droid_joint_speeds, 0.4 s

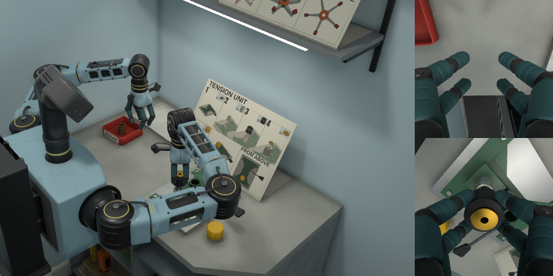R joints 91 24 -81 101 -88 99 -154, 430 -35 922, 0 0 -100, 62 78 0, 20, tips 20 -17 130, 19 19 130, -19 19 130, -19 -18 130. L joints 98 55 -84 98 96 -102 136, 487 263 957, 0 0 -100, 5 -100 0, 32, tips 19 24 131, 19 -24 131, -19 -24 131, -19 25 131. Torso joints 600. Base. Camera -365 -979 1954, 57 59 -58, 75 -66 6

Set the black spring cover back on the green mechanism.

[0.00, -0.02, 0.00, 0.00, 0.00, 0.00, 0.00, 0.96, 0.000, 0.000, 0.000, 0.000, 0.000, 0.000, 0.000, 0.000, 0.000, 0.000, 0.000, 0.000, 0.00, 0.00, 0.00, 0.00, 0.00, 0.00, 0.00, 0.72, 0.000, 0.000, 0.000, 0.000, 0.000, 0.000, 0.000, 0.000, 0.000, 0.000, 0.000, 0.000, 0.000, 0.000, 0.000, 0.000]
